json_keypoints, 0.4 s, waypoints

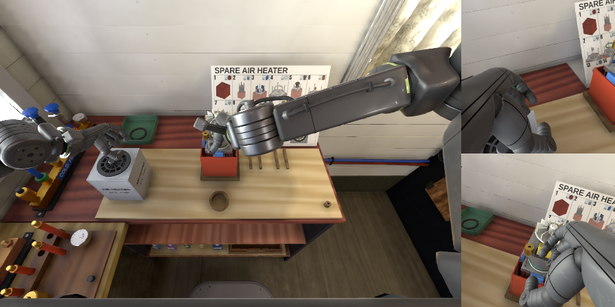R 446 48 1062, 4 48 -87, 100 -7 0, 18, tips 14 18 90, 14 61 91, 6 37 62, -8 33 55, -18 33 50. L 459 278 1018, 4 -54 -84, -100 -9 1, 18, tips 14 -18 91, 14 -61 92, 6 -36 62, -8 -34 55, -18 -32 50. Base. Head 0 53. Camera 127 1 1431, 61 0 -80, 0 -100 0
{"right": {"points": [441.0, -9.5, 1167.4, 426.5, 49.8, 1062.3, 464.6, 47.0, 1062.5], "thumb": [13.9, 17.9, 90.2], "index": [14.3, 60.9, 91.5], "middle": [5.6, 36.6, 62.2], "ring": [-8.1, 33.3, 55.2], "little": [-17.6, 33.2, 49.7]}, "left": {"points": [453.7, 342.6, 1119.1, 440.1, 276.5, 1018.1, 477.6, 279.8, 1017.9], "thumb": [13.8, -18.4, 90.8], "index": [13.7, -61.1, 91.9], "middle": [5.6, -36.3, 62.2], "ring": [-8.0, -34.0, 55.4], "little": [-17.9, -32.4, 49.6]}, "base": [0.0, 0.0, 0.000], "head": [-0.001, 0.919]}

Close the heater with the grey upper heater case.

{"right": {"points": [448.7, 144.4, 1120.5, 429.4, 210.6, 1020.5, 467.6, 210.4, 1020.3], "thumb": [14.0, 17.8, 90.2], "middle": [5.7, 36.6, 62.3], "little": [-18.2, 33.3, 49.1]}, "left": {"points": [456.2, 470.9, 1102.6, 437.0, 401.7, 1004.6, 474.7, 401.7, 1004.4], "thumb": [13.8, -18.2, 90.8], "index": [13.3, -61.1, 91.9], "middle": [5.6, -36.3, 62.3], "ring": [-8.0, -33.6, 54.8], "little": [-18.2, -32.6, 49.5]}}
